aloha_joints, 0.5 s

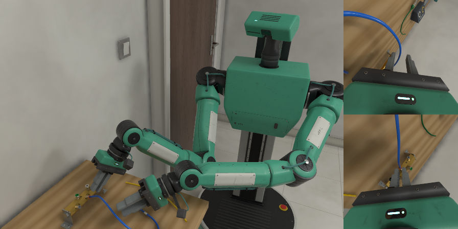R joints 51 -11 31 95 -37 -93 -100, 717 -446 92, 51 -37 -78, 67 -39 63, 9. L joints 72 -12 -67 52 -136 30 119, 781 -305 113, 60 -72 -35, 39 -11 91, 31. Torso joints 496. Camera 1265 35 721, -82 -33 -47, -37 93 0
[1.254, -0.215, -1.167, 0.900, -2.373, 0.520, 2.071, 0.28, 0.898, -0.200, 0.536, 1.661, -0.652, -1.617, -1.744, 0.08, 0.496]

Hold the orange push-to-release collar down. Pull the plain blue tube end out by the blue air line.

[1.282, -0.309, -1.174, 0.700, -2.260, 0.439, 1.945, 0.28, 0.882, -0.191, 0.542, 1.592, -0.643, -1.551, -1.695, 0.09, 0.496]
